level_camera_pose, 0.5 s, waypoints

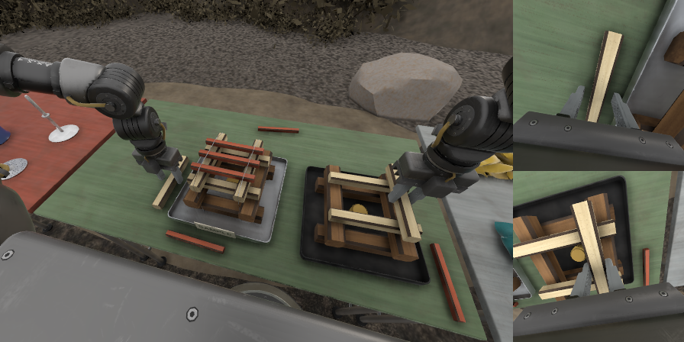R 330 390 223, 0 100 0, 98 0 -20, 25. L -266 492 353, 0 100 0, 98 0 -22, 50. Base. Camera 521, 0 79 61, 100 0 0
R583597306500600500598500480025 L433623338500600500598500478050 B500500500

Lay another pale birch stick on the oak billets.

R583599306500600500598500480040 L433626338501600501597500477014
